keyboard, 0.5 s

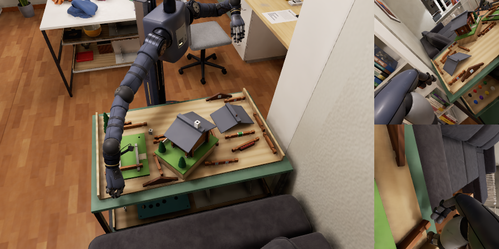R -342 1085 586, -48 87 -10, 59 24 -77, 23, tips 15 28 124, 24 66 125, 6 66 126, -10 40 65, -22 39 59. L 287 869 1513, 2 97 -26, -8 26 96, 96, tips 15 12 123, 21 -106 124, 4 -106 125, -13 -107 122, -28 -104 102. Base. Camera 1144, 0 74 67, 100 1 0

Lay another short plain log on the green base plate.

R> d9 r96 w15 z2 little 1 0 1
